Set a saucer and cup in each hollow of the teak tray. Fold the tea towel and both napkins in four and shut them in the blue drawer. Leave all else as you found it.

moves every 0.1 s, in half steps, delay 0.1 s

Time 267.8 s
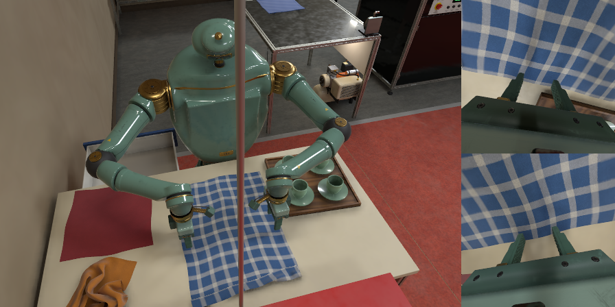C544 R458740395500600500524500403056e392683427 L527740410500600500476500597057e583679459

R500524502500500500500 L498526502
R500516502 L500516502
R500506502
R500502500
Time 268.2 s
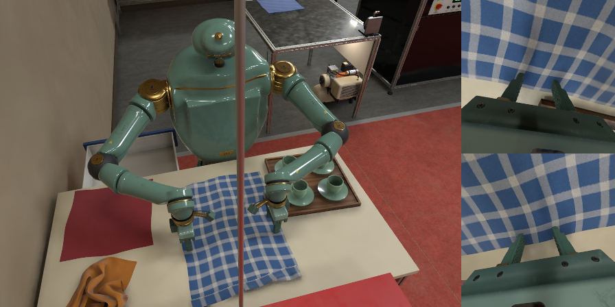C544 R457745395500600501524501403056e393686427 L527745411500600500476500597057e582683459

R500500500
hold
L500500500500498498500
R500500502 L500502500
R500504502 L500504502500500500500
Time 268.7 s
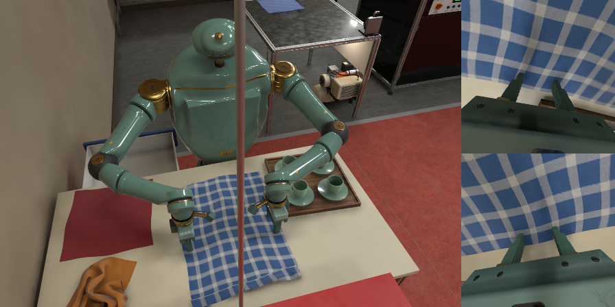C544 R458745395500600500524501403056e393686427 L527745411500600500476500597057e582683459

R500506500 L500504502
R500506500 L500504500
R500504502 L500504500
R500504502 L500506502
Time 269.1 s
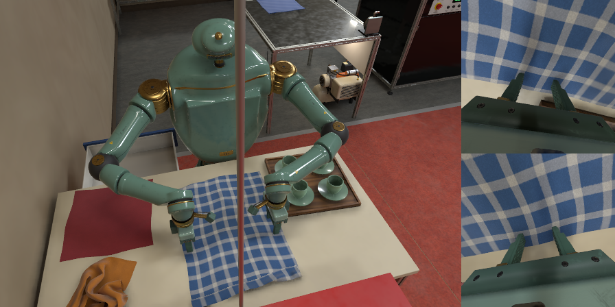C544 R458746395500600500524500403056e393687427 L527746411500600500476500597056e582684459

R500506500
hold
hold
R500506502500500500492 L500504500500500500490
L500506502502500500490
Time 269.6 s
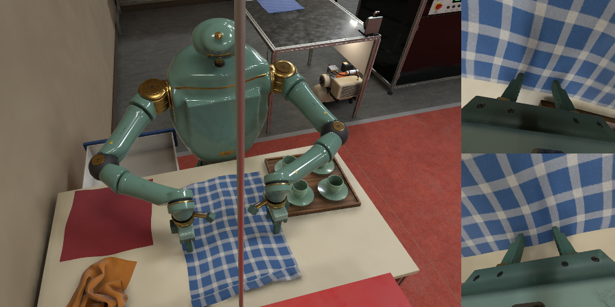C544 R458746395500600500524500403056e393687427 L527746411500600500476501597057e582684459

R500504500 L500506502502500500497
L500504502502500500503
R498504500500500500494 L500504500500500500492
R498506500 L500506500500500500490
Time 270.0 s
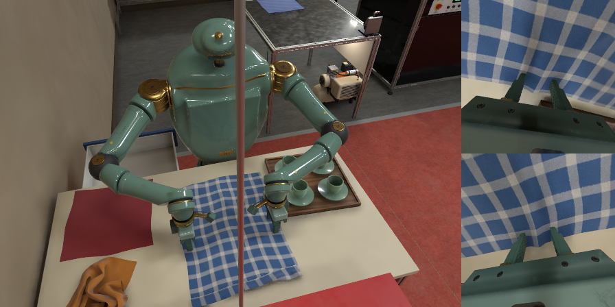C544 R458746395500600500524500403048e393687427 L527746411501600500476501597050e582684459

hold
L500504502502500500503
R500504500500500500493 L500506502502500500497
hold
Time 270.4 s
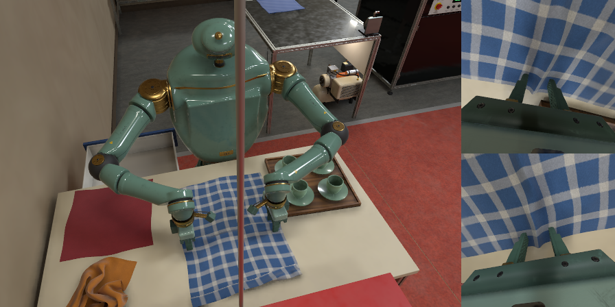C544 R458746395500600500524500403042e393687427 L527746411501600500476501597043e582684459

hold
hold
R498506500500500500494 L500504500502500500490
L500504500502500500490
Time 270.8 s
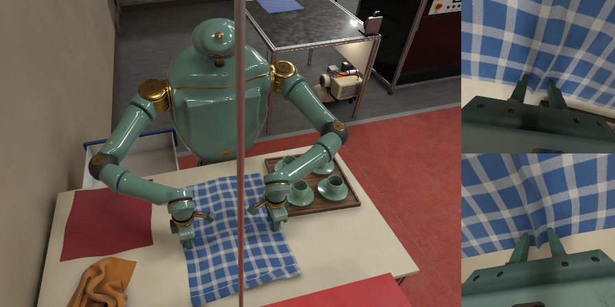C544 R458746395500600500524500403030e393687427 L527746411501600500476501597028e582684459

L500506502500500502504
hold
R498504500500500502493 L500506502502500500493
L500506500502500500490
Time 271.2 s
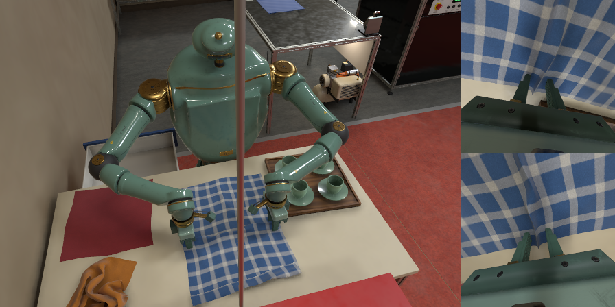C544 R458746395500600500524500403030e393687427 L527746411500600499476501597032e582684459

R500506500 L500506500500500500493
L500506502500500500504
R500506500500500500494 L500504502502500500495
L500506500502500500490
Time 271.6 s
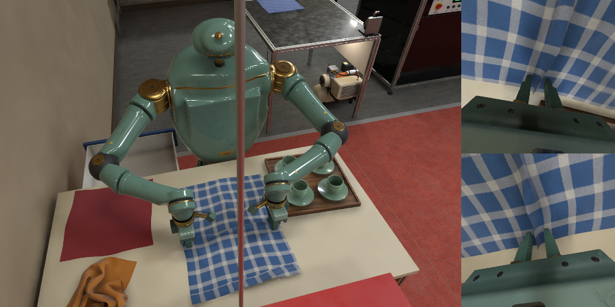C544 R458746395499600500524500403018e393687427 L527746411500600499476501597026e582684459

R498504502 L500506500500500500490
L500506502500500500503
hold
R500506500
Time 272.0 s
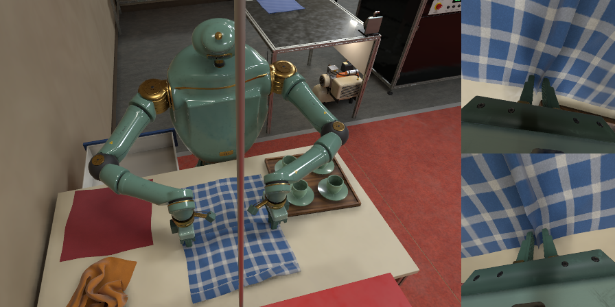C544 R458746395500600500524500403018e393687427 L527746411500600500476500597019e582684459

R500506500502500500493 L502504500502502500492
hold
L500506500500500500500
hold
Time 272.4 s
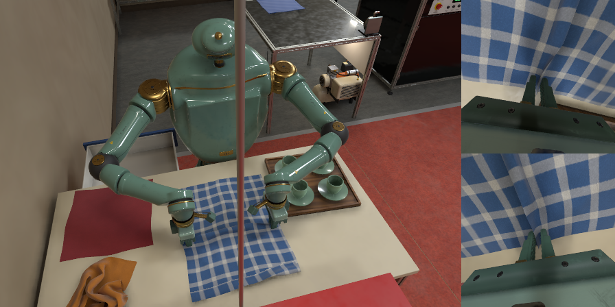C544 R458746395500600500524500403012e393687427 L527746411500600500476500597011e582684459

R498504502
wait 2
R500504500500500500494 L500506500500500500494
R500504500500500500494 L500506500500500500494
L500506502500500500495
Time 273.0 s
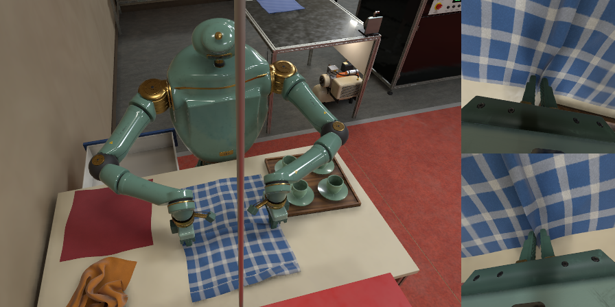C544 R458746395500600500524500403003e393687427 L527746411500600500476501597011e582684459

hold
hold
hold
L500506500
